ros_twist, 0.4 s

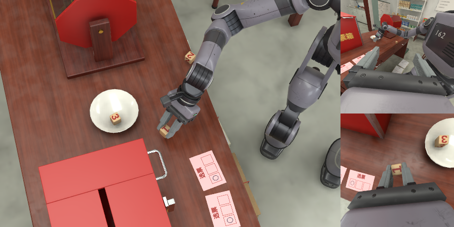R 534 -484 828, 54 -18 -82, -31 -95 0, 27. L 435 105 1062, -26 -96 -13, -96 27 -5, 94. Camera 1105 -248 2222, -40 -16 -90, -46 89 4

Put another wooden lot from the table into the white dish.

right_twist: {linear: {x: -0.013, y: -0.219, z: 0.032}, angular: {x: 0.00, y: 0.01, z: -0.22}}
right_gripper: {position: 0.000}
left_twist: {linear: {x: 0.000, y: 0.000, z: 0.000}, angular: {x: 0.00, y: 0.00, z: 0.00}}
left_gripper: {position: 0.094}
